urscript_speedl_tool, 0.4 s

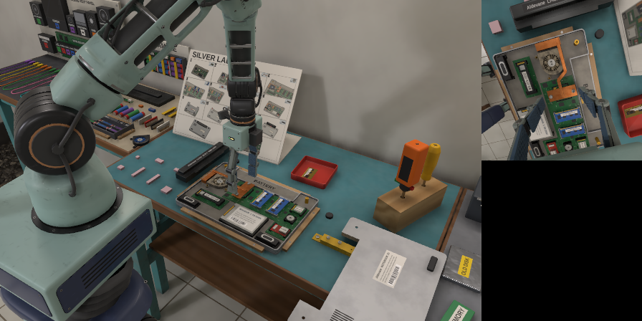R -4 648 859, -1 100 0, 58 1 81, 82. Base. Camera 709, -1 56 83, 100 2 0

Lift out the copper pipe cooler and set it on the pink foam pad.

speedl(in_tool([0.005, 0.000, 0.015, 0.00, 0.00, 0.00]), a=5)
rq_move(103)
set_base([0.000, 0.000, 0.000])
